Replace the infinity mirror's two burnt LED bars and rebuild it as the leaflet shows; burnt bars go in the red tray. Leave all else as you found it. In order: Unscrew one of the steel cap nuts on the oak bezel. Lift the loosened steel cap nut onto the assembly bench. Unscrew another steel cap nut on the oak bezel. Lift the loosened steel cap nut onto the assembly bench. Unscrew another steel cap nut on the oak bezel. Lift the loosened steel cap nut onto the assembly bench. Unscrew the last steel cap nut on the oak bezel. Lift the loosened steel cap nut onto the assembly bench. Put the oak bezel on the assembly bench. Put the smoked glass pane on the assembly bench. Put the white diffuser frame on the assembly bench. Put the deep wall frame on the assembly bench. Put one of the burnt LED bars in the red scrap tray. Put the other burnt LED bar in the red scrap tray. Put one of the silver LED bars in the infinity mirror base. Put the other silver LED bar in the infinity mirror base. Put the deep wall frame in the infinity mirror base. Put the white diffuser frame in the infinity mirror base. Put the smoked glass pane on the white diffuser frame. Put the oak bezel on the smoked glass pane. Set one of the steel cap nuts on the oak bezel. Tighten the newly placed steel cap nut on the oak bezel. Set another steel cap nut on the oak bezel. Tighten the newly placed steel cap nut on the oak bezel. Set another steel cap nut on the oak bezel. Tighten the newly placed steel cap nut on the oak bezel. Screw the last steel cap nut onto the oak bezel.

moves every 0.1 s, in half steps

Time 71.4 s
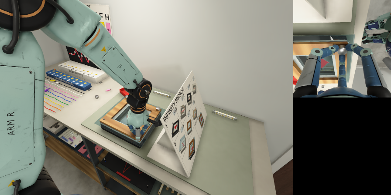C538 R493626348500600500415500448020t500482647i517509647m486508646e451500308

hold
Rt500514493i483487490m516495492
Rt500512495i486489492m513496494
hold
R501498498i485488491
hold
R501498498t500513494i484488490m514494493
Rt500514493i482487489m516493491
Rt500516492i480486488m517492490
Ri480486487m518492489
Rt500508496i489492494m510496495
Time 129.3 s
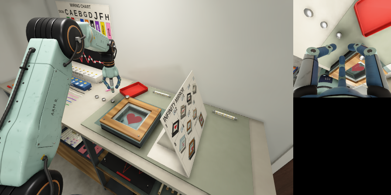C538 R451617427500600500592500460035t500475646i522513646m478513646e441527347

R568468474501608498500
R569472472500608500500
R568484474500608500500
R562504474501606498500
R552522480501594498500
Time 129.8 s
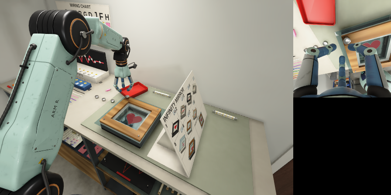C538 R469614420500600500515500401035t500475646i522513646m478513646e448522341

R529534488501568498500
R512534495498542499500
R502518499500518500500
R500506500
R500500500501500498500
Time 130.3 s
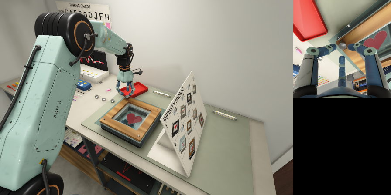C538 R472619419500600500489500401035t500475646i522513646m478513646e450523342

hold
hold
R501514498t500501500i499499500m502499500
R501528498t500506498i493496497m508495497
R500534500t500502500i497498499m503498499
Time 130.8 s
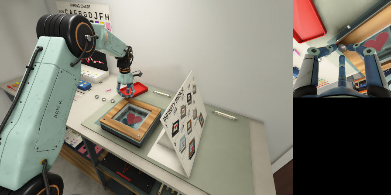C538 R472623419500600500489500401027t500478645i519511645m482510645e450524343

R500532500t500507498i491495497m509495496
R500520500t500500501i500500501m501500501
Rt500505499i494496498m507496498
Rt500497501i503502502m495503502
Rt500496501i504502502m495503502
Rt500500501i499500500m501500500
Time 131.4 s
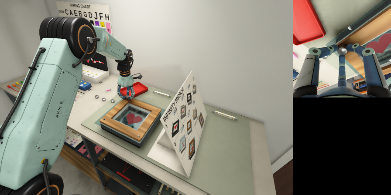C538 R472627419500600500489500401028t500478646i519511646m481511646e451526344

Rt500510497i489493495m512493495
Rt500517492i479488488m522488488
Rt500499500i500500501m499500500
Rt500506497i491495496m508496496
Rt500514494i482490490m517490491
Rt500519491i477487485m522487486
R500500500499494502500
